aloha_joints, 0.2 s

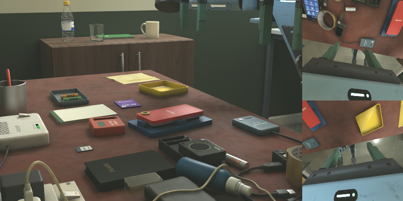R joints 120 42 -61 124 -77 113 -97, 403 -180 214, 0 0 -100, 1 -100 0, 84. L joints 121 50 -64 117 101 -112 70, 443 235 216, 0 0 -100, 1 -100 0, 79. Torso joints 313. Camera 954 828 300, -37 -89 -26, -92 39 0
[2.118, 0.867, -1.120, 2.043, 1.757, -1.959, 1.218, 0.71, 2.086, 0.732, -1.070, 2.160, -1.343, 1.977, -1.685, 0.76, 0.313]

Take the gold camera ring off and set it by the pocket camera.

[2.205, 0.783, -1.299, 1.955, 1.729, -1.843, 1.235, 0.35, 2.132, 0.739, -1.193, 2.074, -1.400, 1.898, -1.814, 0.76, 0.313]
